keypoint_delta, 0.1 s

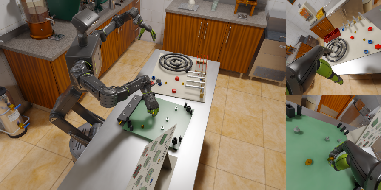R 96 998 980, 1 100 1, 50 0 -87, 8, tips 17 33 124, 25 55 126, 6 57 126, -10 43 56, -22 42 51. L 52 779 1566, 0 100 0, -100 0 3, 96, tips 15 12 123, 21 -106 124, 4 -106 125, -13 -107 122, -28 -104 102. Base. Camera 1948, 2 65 76, 100 -3 0

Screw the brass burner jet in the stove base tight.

R499500503511500495485500503t504514496i496486494m499486492r500500500l500500500 L500500501 B500500500
